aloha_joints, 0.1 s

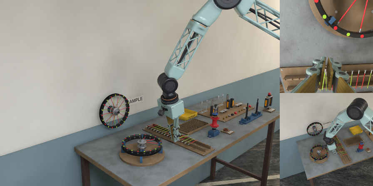R joints 1 55 99 -24 36 -21, 788 -95 75, -14 -24 -96, 66 -75 9, 5. Torso joints 260. Base. Camera 801 1320 733, 12 -95 -28, -99 -12 0
[0.019, 0.960, 1.727, -0.416, 0.632, -0.367, 0.03, 0.260, 0.000, 0.000, 0.000]

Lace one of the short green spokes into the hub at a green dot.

[0.059, 0.982, 1.621, -0.405, 0.641, -0.283, 0.00, 0.260, 0.000, 0.000, 0.000]
